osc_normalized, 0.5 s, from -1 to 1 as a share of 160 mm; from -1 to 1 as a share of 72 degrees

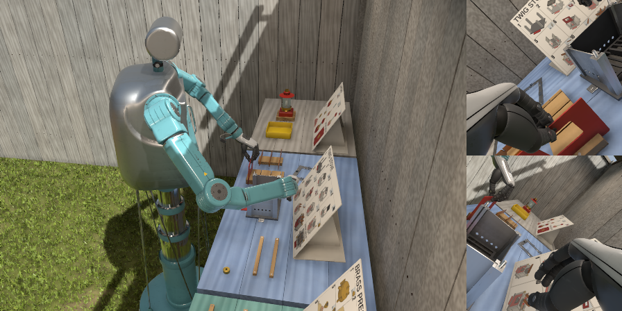R 495 -172 141, 17 30 -94, 47 81 34, 20, tips 15 29 125, 23 65 126, 6 64 126. L 398 190 110, 8 -3 -100, -94 34 -8, 0, tips 15 -41 124, 24 -51 126, 6 -52 125. Base. Camera 107 -1424 1073, 11 86 -50, 99 -14 -3

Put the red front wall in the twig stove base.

[0.000, 0.000, 0.000, 0.000, 0.000, 0.000, 0.57, 0.000, 0.000, 0.000, 0.000, 0.000, 0.000, 0.000, 0.000, 0.000, -0.009, -0.042, 0.377, 0.000, 0.000, 0.000, 0.99, 0.000, 0.000, 0.000, 0.000, 0.000, 0.000, 0.000, 0.000, 0.000, 0.000, 0.000, 0.000]
